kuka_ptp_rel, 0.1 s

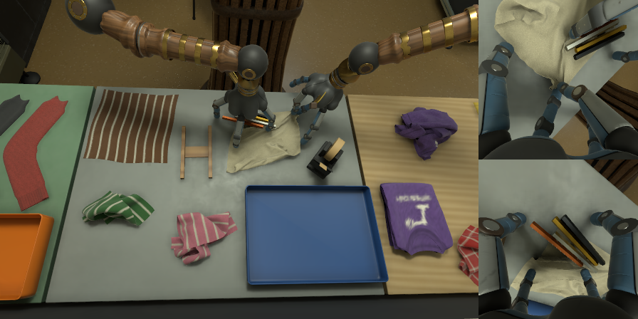R joints 50 46 -117 116 40 -91 2, 430 -56 23, 1 0 -100, 25 97 0, 165, tips 0 -92 179, 92 0 179, 0 92 179, -93 0 179. L joints 48 84 -146 125 40 -30 -164, 391 143 35, 0 -37 -93, 10 -92 37, 0, tips 0 11 182, 116 0 177, -2 -4 181, -115 0 177. Torso joints 478. Base. Camera 890 -125 800, -37 7 -93, 1 100 7

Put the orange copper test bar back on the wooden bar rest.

R: PTP_REL {A1 0.00, A2 -0.03, A3 -0.05, A4 -0.14, A5 -0.04, A6 0.12, A7 -0.06}
R: GRIP(164.5)
